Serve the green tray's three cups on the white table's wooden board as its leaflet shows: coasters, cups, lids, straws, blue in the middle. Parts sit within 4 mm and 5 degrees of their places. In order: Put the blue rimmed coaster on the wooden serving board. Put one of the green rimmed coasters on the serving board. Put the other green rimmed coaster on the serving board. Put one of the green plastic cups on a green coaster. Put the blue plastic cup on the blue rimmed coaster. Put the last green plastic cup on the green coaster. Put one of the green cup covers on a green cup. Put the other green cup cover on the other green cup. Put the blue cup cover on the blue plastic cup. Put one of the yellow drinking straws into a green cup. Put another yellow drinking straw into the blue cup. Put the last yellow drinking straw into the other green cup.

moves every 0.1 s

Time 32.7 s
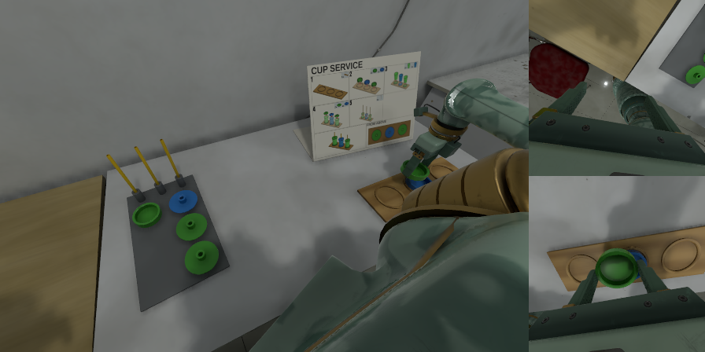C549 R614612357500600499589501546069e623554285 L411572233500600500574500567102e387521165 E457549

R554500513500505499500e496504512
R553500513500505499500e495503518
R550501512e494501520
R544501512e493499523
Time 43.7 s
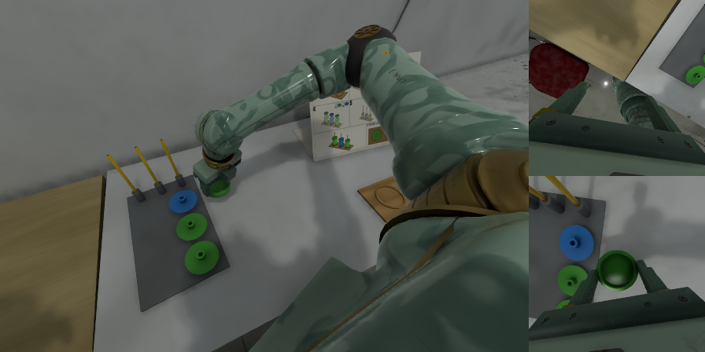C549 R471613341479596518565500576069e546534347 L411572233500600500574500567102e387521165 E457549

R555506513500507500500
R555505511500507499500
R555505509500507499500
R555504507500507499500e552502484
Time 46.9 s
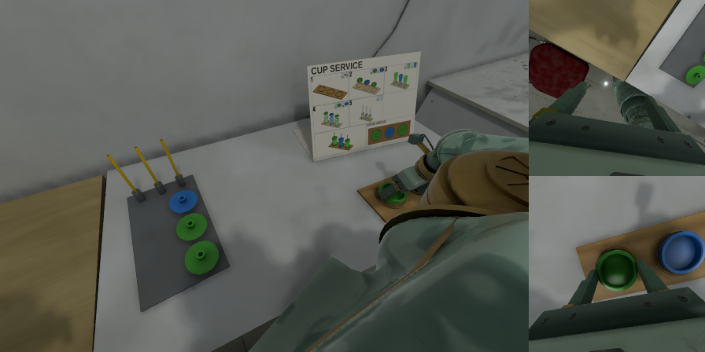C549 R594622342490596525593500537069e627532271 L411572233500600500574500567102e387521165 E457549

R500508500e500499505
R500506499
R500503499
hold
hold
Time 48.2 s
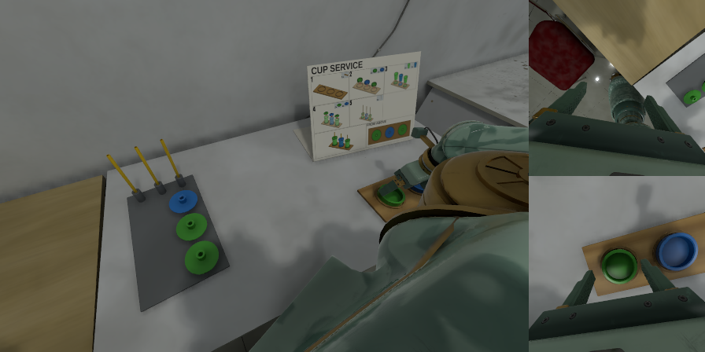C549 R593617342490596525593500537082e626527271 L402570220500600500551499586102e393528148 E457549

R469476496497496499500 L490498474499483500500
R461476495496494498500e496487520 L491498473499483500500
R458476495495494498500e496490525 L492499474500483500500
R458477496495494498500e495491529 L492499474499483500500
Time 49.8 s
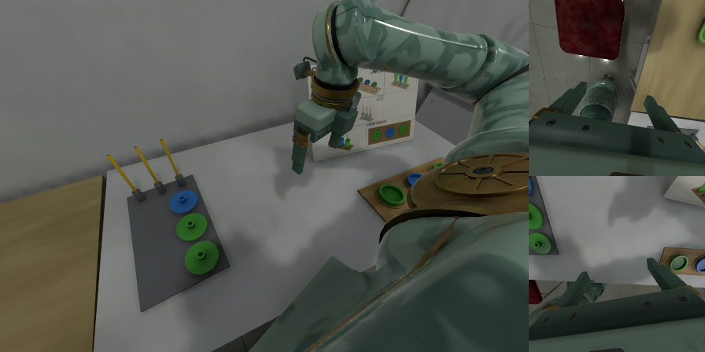C549 R527574327500600500575500566102e597539330 L388568177501600500464501593102e419542120 E457549

R494496496
hold
hold
hold
E502499
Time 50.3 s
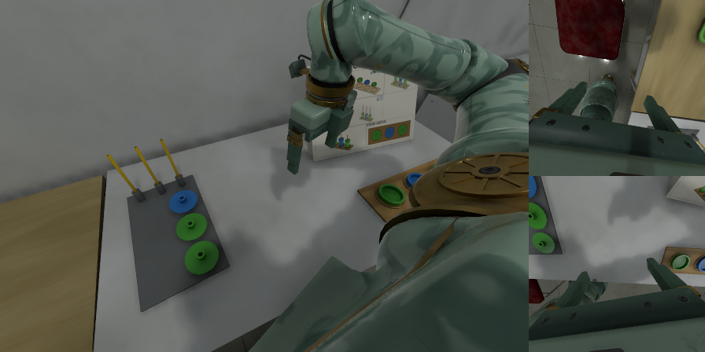C549 R526573326500600500575500566102e594541332 L388568177501600499464501593102e419542120 E457549

E513496
E536488
E566478
E596468
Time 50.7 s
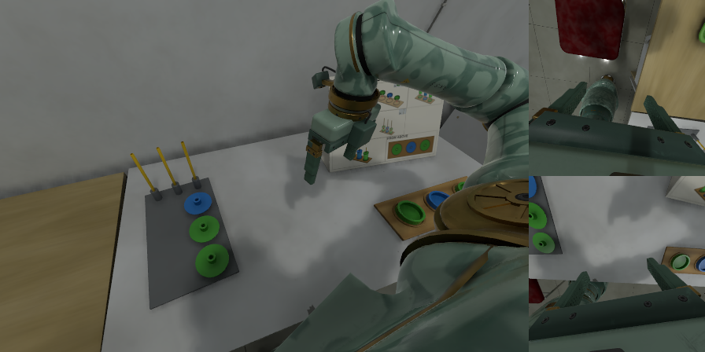C546 R538574322500600500583500555102e607542319 L382569192501600499477501597102e405543131 E465546

E622460
E642453
E655449
E660447
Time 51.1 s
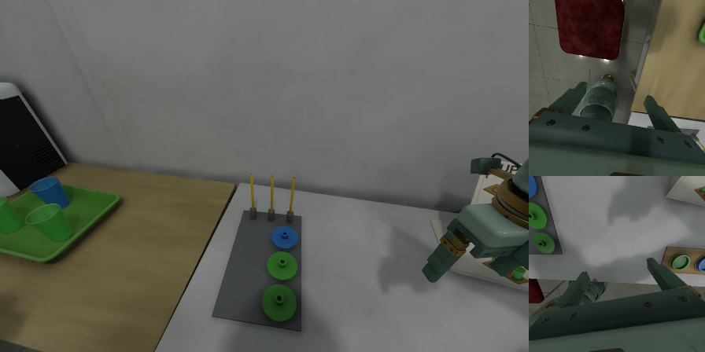C535 R583578284500600500600500500102e639546243 L382573263500600499535501594102e367547199 E498535

E656448
E643452
E624459
E598468
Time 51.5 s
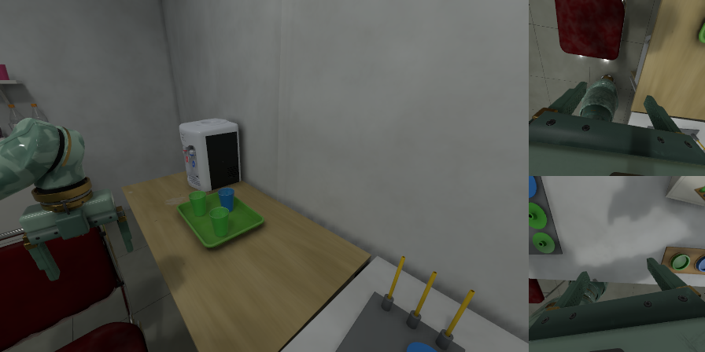C523 R601584222500600500579500439102e621551156 L428578328500600499584501553102e378552286 E536523

E567478
hold
hold
hold
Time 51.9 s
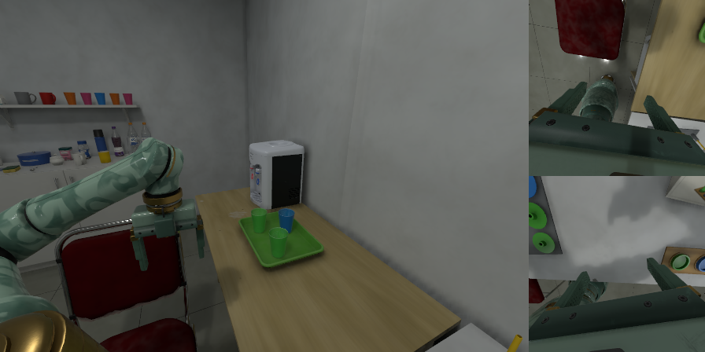C518 R598585199500600500564500423102e602553130 L453580342499600499594501533102e395554312 E549518

hold
hold
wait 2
E506500
E527499
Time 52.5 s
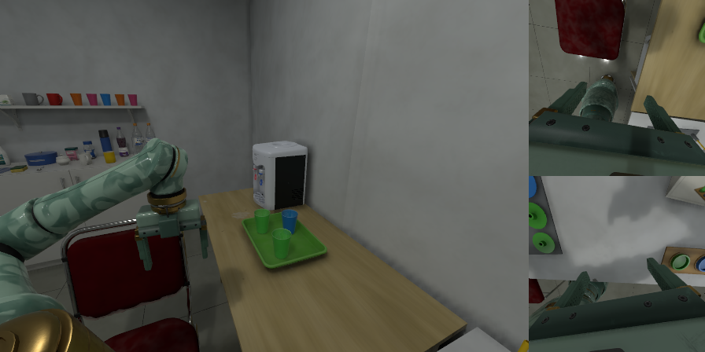C518 R597585198500600500562500422102e600553128 L456580343499600499595501531102e397554314 E550518

E558499
E586498
E599498
E590498
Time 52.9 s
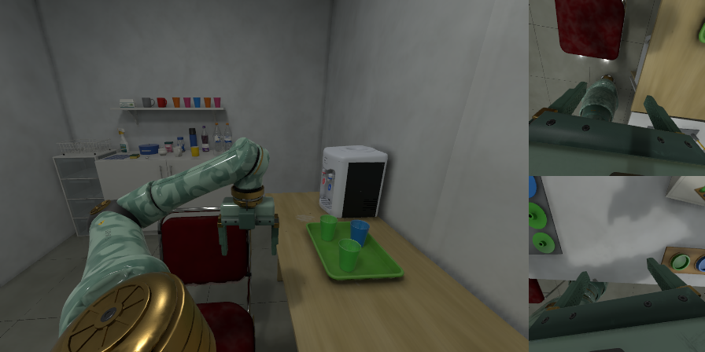C518 R585586170500600500536500407102e567553104 L493580351499600500600501501102e428554342 E567518

E561499
hold
hold
hold
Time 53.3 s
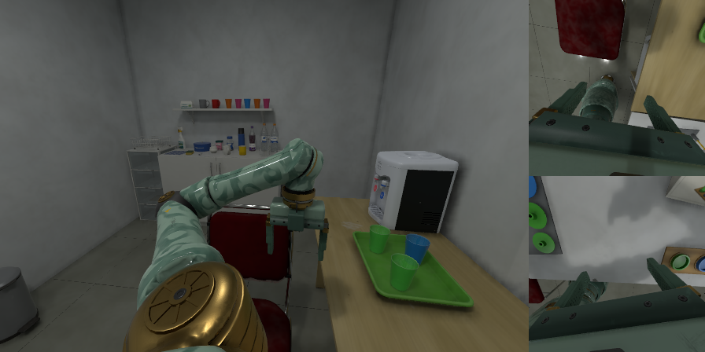C517 R571586154500600500516500401102e540553093 L519580351499600500598501480102e454554355 E579518

hold
hold
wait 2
B500502494
B501507483
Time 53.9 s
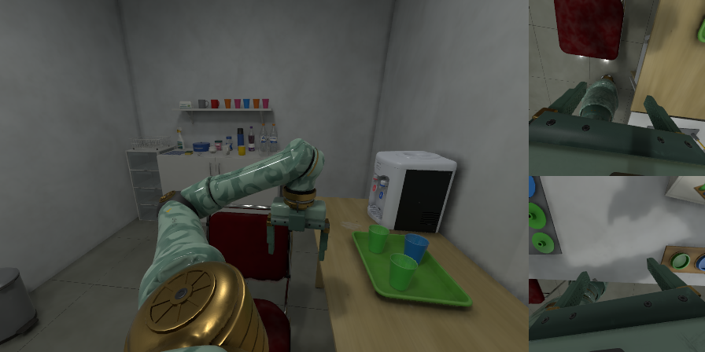C517 R571586154500600500515500401102e540553093 L519580351499600500598501480102e453554355 E579518

B501512469
B501517457
B502521446
B502524437
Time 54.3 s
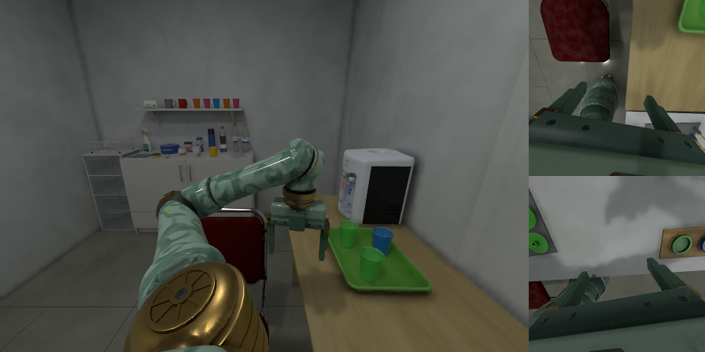C517 R571586154500600500515500401102e539553093 L519580351499600500598501480102e454554355 E579518

B502527431
B503528429
B503528429
B502527432
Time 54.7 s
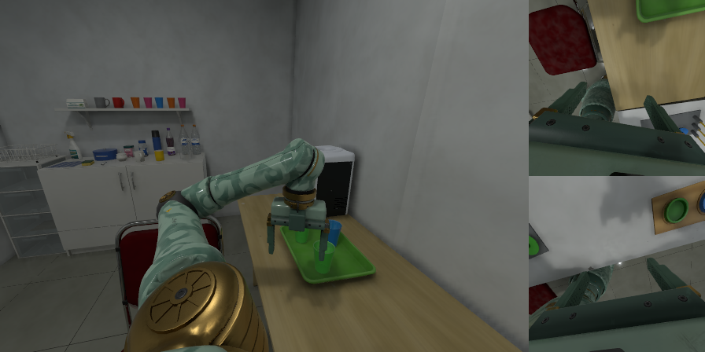C518 R571586154500600500515500401102e543553093 L519580350499600500598501480102e451554353 E579518

R500500500 B502524439
L499499500500500499500 B502520448
B501516460
B500511472
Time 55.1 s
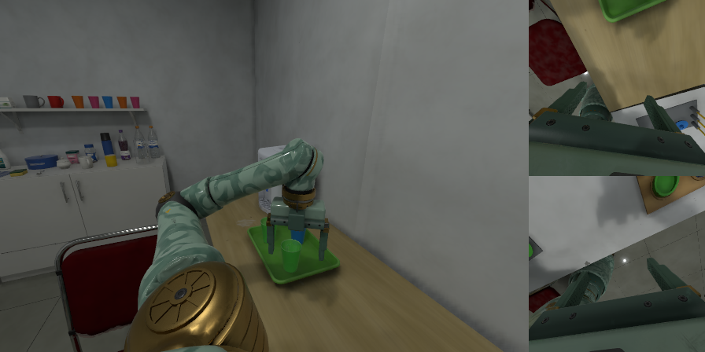C518 R571586154500600500515500401102e539553093 L519580351500600500598500480102e453554355 E579518

B500505486
hold
hold
hold
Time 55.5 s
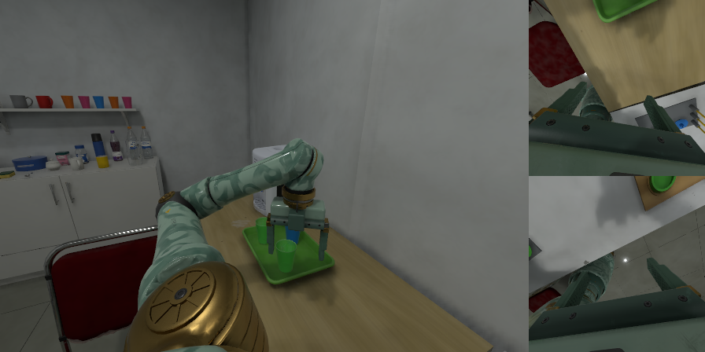C517 R571586154500600500515500401102e539553093 L519580351500600500598500480102e454554355 E579518

hold
L500504509
L500509520e496501498
L500514533e496500498
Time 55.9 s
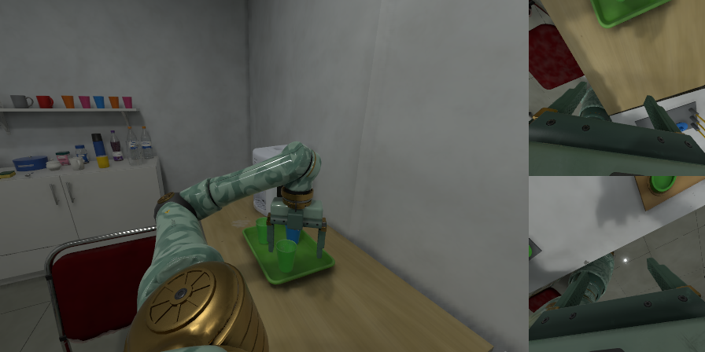C517 R571586154500600500515500401102e539553093 L519583357500600499598500480102e453555354 E579518

L500519544e498500499
L500522548500501499500e501500500
L500522549
L500521550
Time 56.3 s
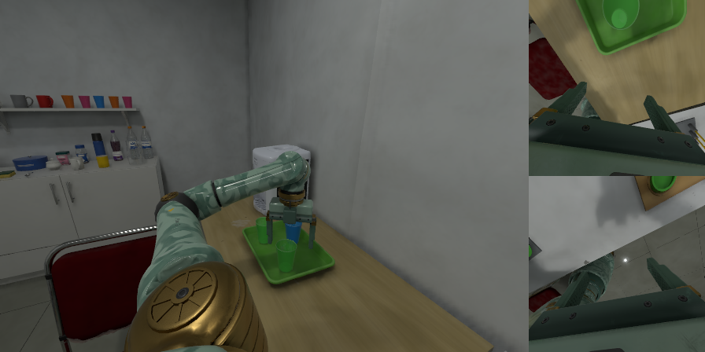C517 R571585154500600500515500401102e539553093 L519593378500600498598500479102e453555354 E579518

L500521550502501500500
Re500501500 L500522550e517506507
L501521549e520504507
L501519546e521499507
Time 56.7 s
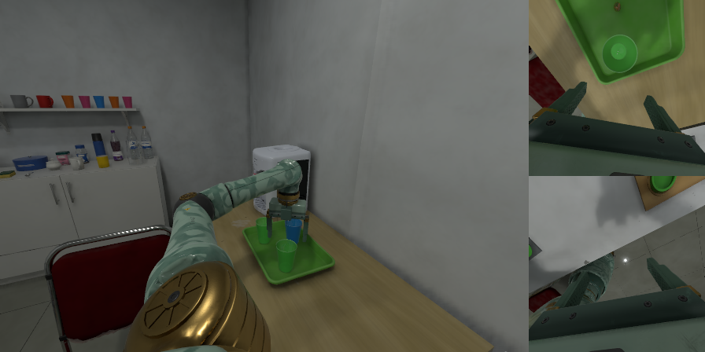C518 R571586154500600500515500401102e540553093 L519603400499600499598500478102e461557358 E579518

L500517541502501499500
L501512530
L501507519
L500506509
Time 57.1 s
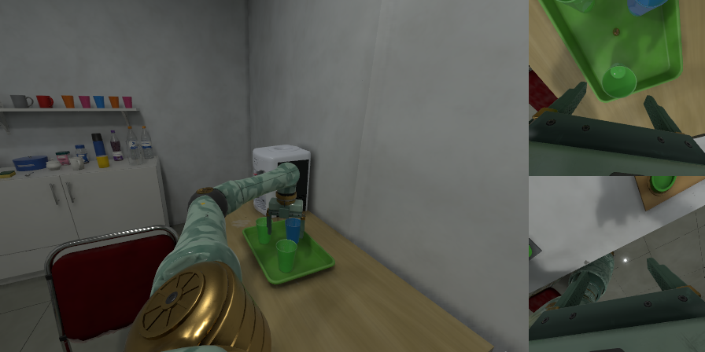C517 R571586154500600500515500401102e540554093 L519608412500600499597500477102e469555360 E579518

L500507502
L500504500
L500501500
L500500500
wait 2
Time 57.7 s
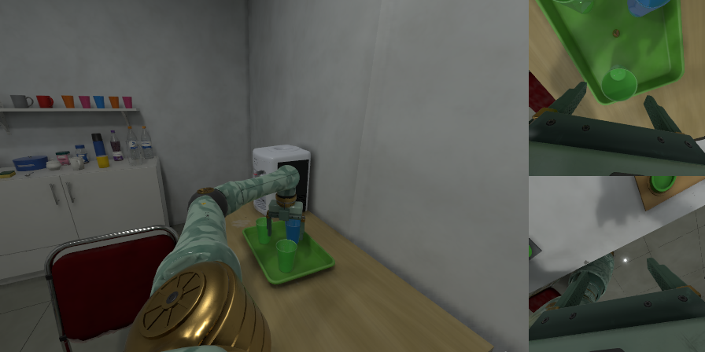C517 R571586154500600500515500401102e540554093 L519610412500600500597500477102e469555360 E579518

L502509499
L503518498
L502522499500499500500
L502522499
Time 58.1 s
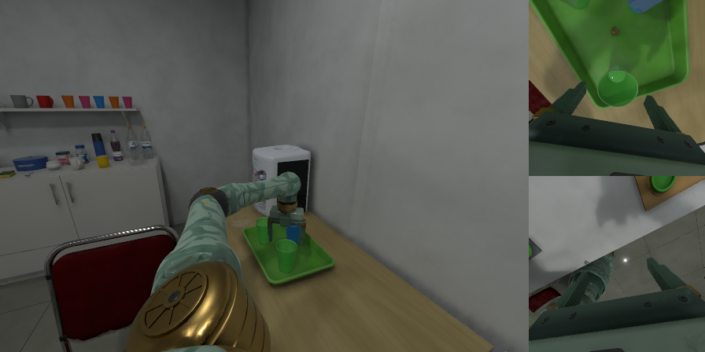C517 R571586154500600500515500401102e540553093 L520617411500600500597500477102e470554360 E579518

L501519500
L500515500500500499469
L500508500
L500502500
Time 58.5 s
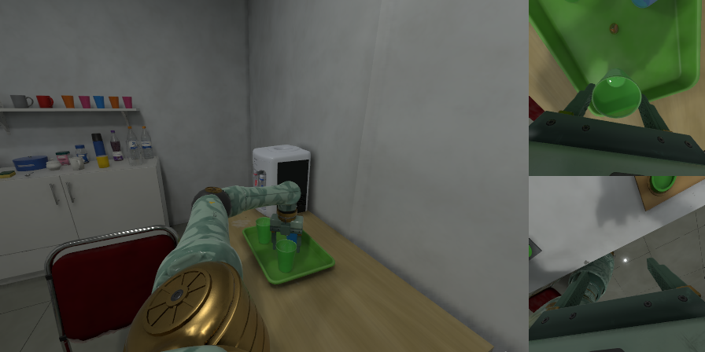C517 R571586154500600500515500401102e540554093 L520623411500600500597500478075e471554361 E579518

L500501500
hold
hold
L500493500
L500484500
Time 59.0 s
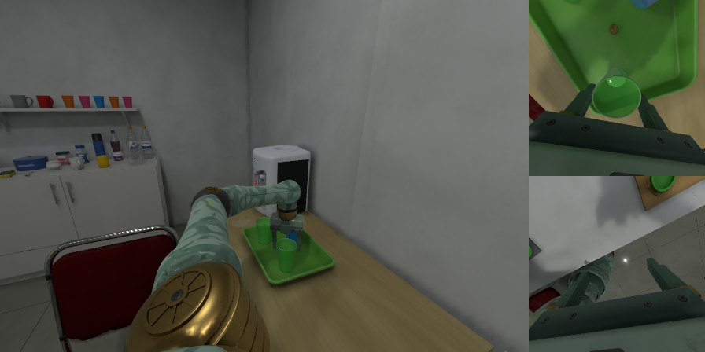C518 R571586154500600500515500401102e540554093 L520621411500600500597500478074e470554361 E579518

L499475499
L500471496500501500500e497503499
L506474485500503501500
L513479471500505501500
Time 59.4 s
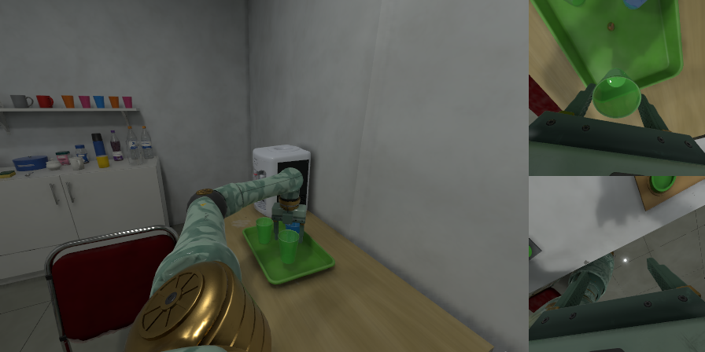C518 R571586154500600500515500401102e540554093 L523610407500600500597500475074e468555360 E579518

L518485460500508501500
L521489454500511501500
L521492451499512500500
L521492451499512500500e502501500
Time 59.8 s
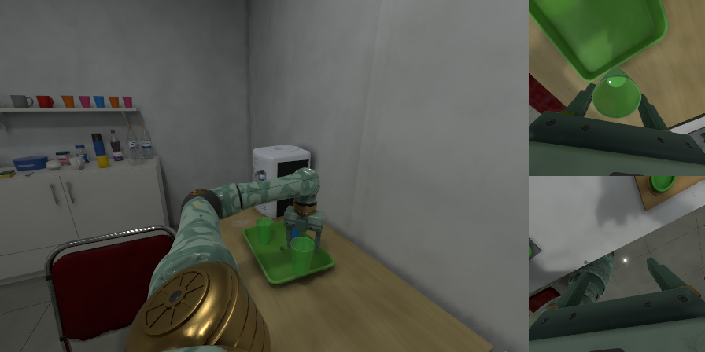C517 R571586154500600500515500401102e540554093 L532605387500600501592500460074e465555359 E579518

L522490451499511500500e507500502
L522489452499511500500
L521489451499512501500
L522488451499512501500
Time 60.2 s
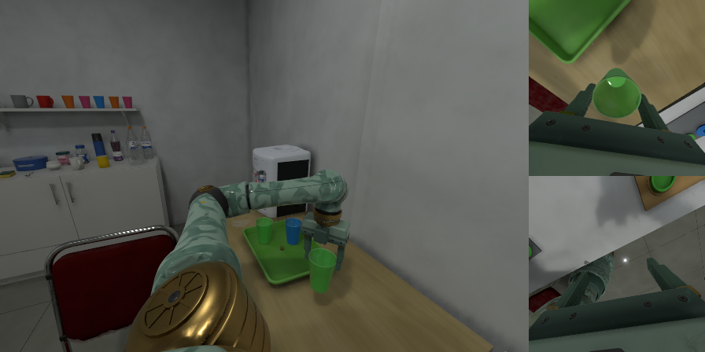C517 R571586154500600500515500401102e540554093 L542600366500600501583501444074e470553360 E579518

L522488452499512500500
L522487452499512500500
L522487451499512500500
L521487452499512500500
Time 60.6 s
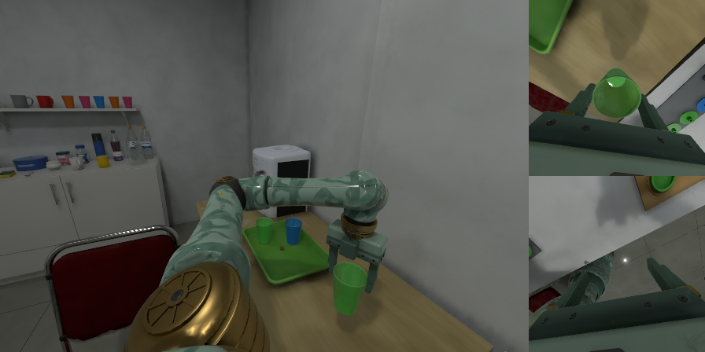C517 R571586154500600500515500401102e540554093 L552595345500600501572501430074e481548362 E579518

L521487451499512500500
Re500499500 L522488451500511500500e540481498
L522489451500511500500e542479495
L521489452499511500500e543480491
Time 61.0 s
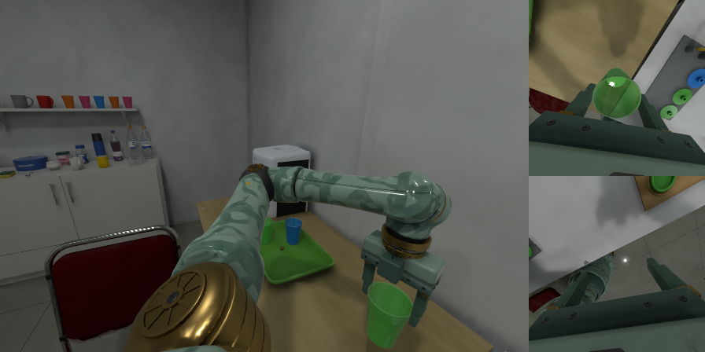C517 R571586154500600500515500401102e540553093 L562590324500600501559501419074e498541362 E579518

L520490455499510500500
L518490461499507500500
L513492471
L507495482
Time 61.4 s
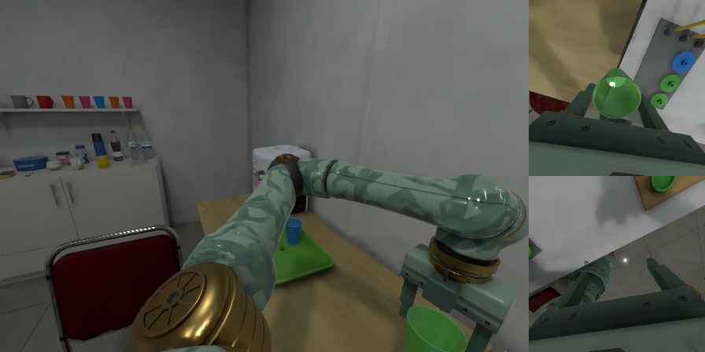C517 R571586154500600500515500401102e539553093 L568586310500600500552501414074e514534357 E579518

L503498492
L501499497500501500500
hold
hold
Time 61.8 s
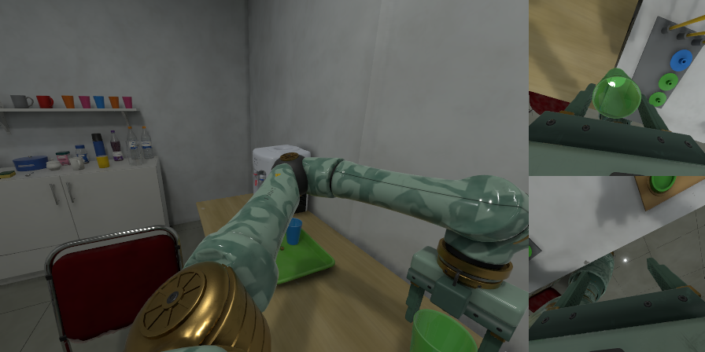C517 R571586154500600500515500401102e539553093 L569586307499600500551501414074e516533356 E579518

E498500
E486503
E462508
E432514
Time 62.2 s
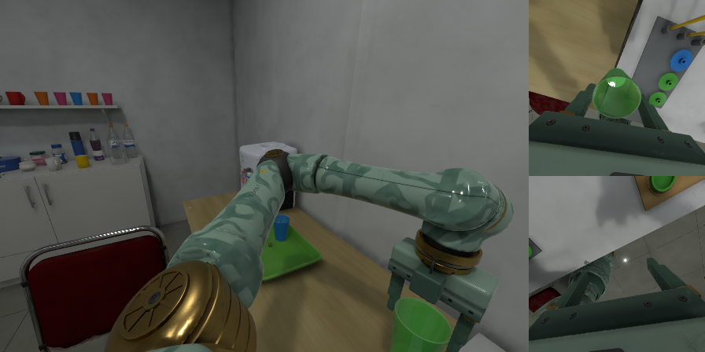C519 R578585161500600500524500403102e552553097 L561585313500600500559501419074e504532356 E574519

E402520
E376525
E357529
E347531
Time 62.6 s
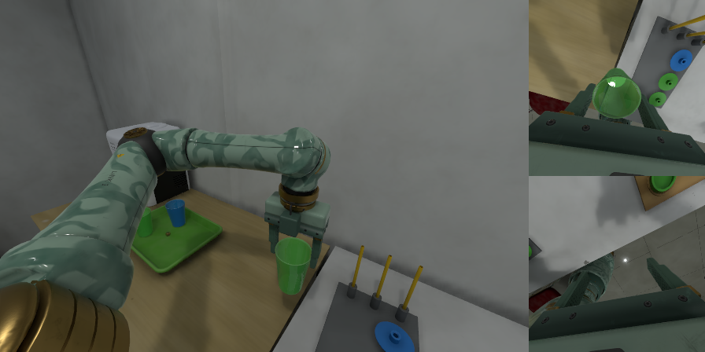C524 R599583202500600500565500424102e604551133 L516583331499600500589501454074e446530344 E548524

E346532
E354530
E370527
E394521
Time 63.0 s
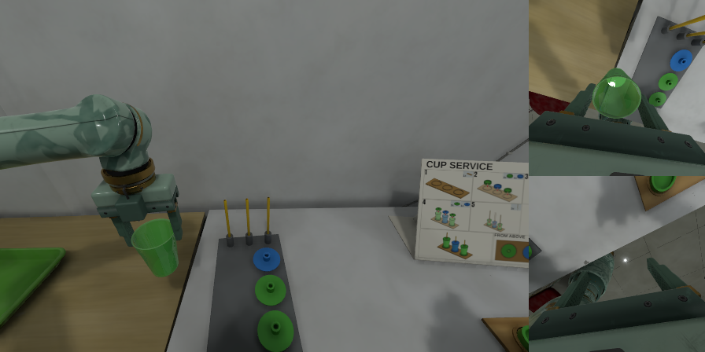C532 R591580272500600500599500485102e640547223 L444580315500600500597501523074e382527279 E507533

E424515
E456509
hold
hold
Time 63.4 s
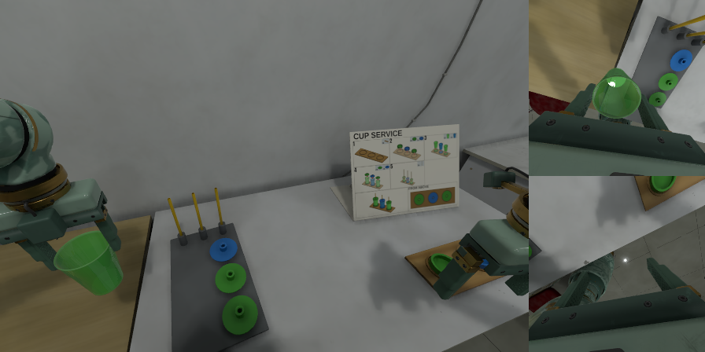C535 R580579289500600500600500506102e638546252 L427579302500600500590501543074e374526254 E495535

hold
hold
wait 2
B500500498
B502496492
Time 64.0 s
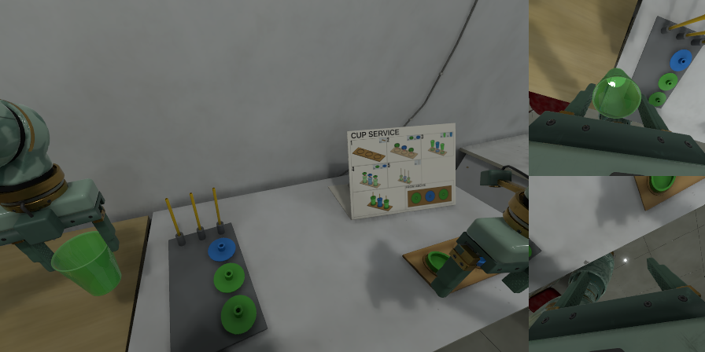C535 R580579289500600500600500506102e638546252 L427579301500600500590501543074e374526253 E495535

B506489481
B510482469
B513476457
B516470447
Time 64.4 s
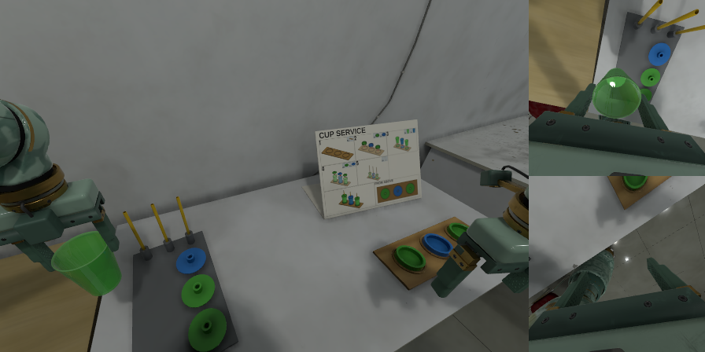C535 R580579289500600500600500506102e635546254 L427579301500600500590500543074e372526249 E495535

B518465439
B519461432
B520459428
B521458426
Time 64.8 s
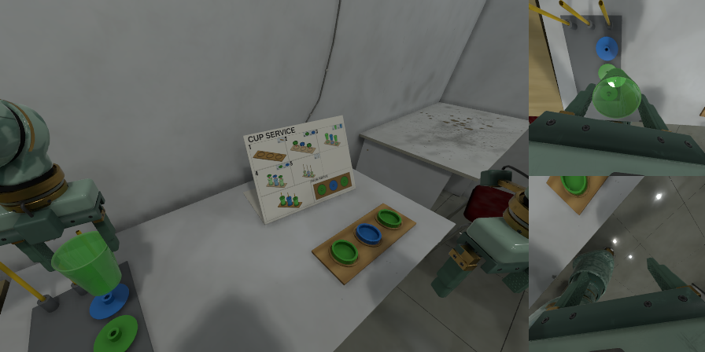C535 R580579289500600500600500506102e638546252 L427579301500600499590501543074e374526253 E495535

B520458427
B520459430
L500499498 B519462435
B517467442
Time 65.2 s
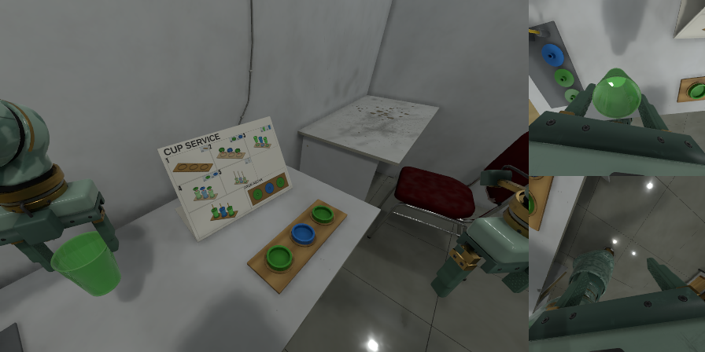C535 R579579289500600500600500506102e635546254 L427579301499600499590501543074e371526248 E495535

B514472451
B511478462
B508486475
B504493487
